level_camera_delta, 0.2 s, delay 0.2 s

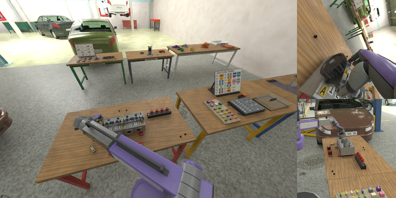R -411 736 507, 37 92 9, -24 0 97, 45, tips 15 2 122, 15 91 122, 7 33 70, -8 28 64, -17 31 56. Base. Camera 905, 0 66 75, 100 0 0

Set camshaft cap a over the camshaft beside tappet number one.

R500500500501502500498t500499500i500500500m500500500r500501500l500500500 B500500500
